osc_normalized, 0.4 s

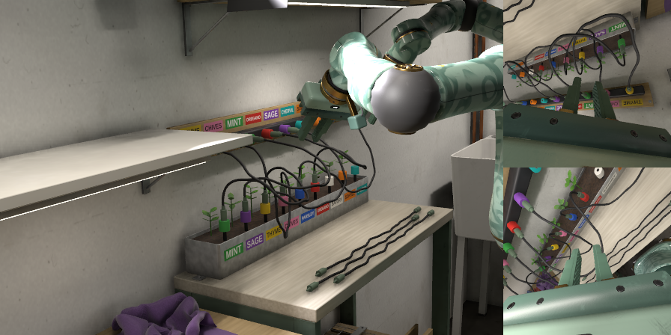R 461 -44 1165, 49 7 -87, -56 -74 -37, 21. L 444 263 1168, 63 -28 -72, 57 80 19, 21. Base. Camera -202 1384 1362, 57 -80 -20, -82 -57 -4

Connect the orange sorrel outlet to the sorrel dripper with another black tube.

[-0.232, -0.487, -0.187, -0.079, 0.090, -0.283, 0.63, -0.217, -0.084, -0.224, 0.313, 0.214, -0.217, 0.63, 0.000, 0.000, 0.000]
